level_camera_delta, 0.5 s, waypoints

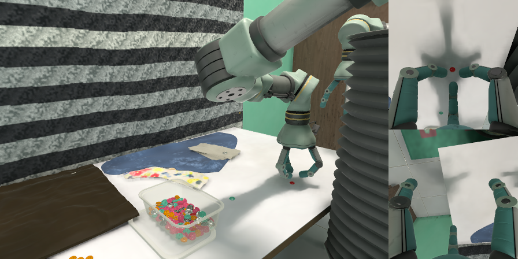R 498 165 836, 0 100 0, -100 0 -2, 142, tips 0 -82 147, 71 41 147, -71 41 147. L 260 311 642, 0 100 0, 91 0 -42, 26, tips 0 21 133, 18 -10 133, -18 -10 132. Camera 335, -1 26 97, 100 4 0

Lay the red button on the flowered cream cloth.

R500500500 L500527500500500500501t500499500i500500500m499500500
